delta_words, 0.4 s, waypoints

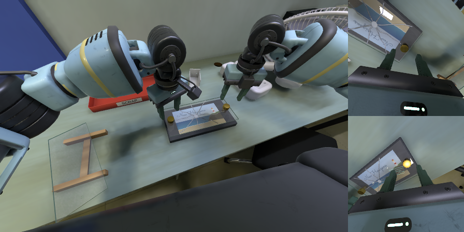R 222 321 326, 0 100 0, 100 0 -8, 54. L -16 323 256, 1 100 -1, -79 0 -62, 54. Base. Camera 1186, 0 81 59, 100 0 0

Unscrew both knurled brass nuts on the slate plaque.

R right 3 down 27 away 1 cw 44 close 5 L right 2 down 25 away 3 cw 43 tipright 1 B500500500
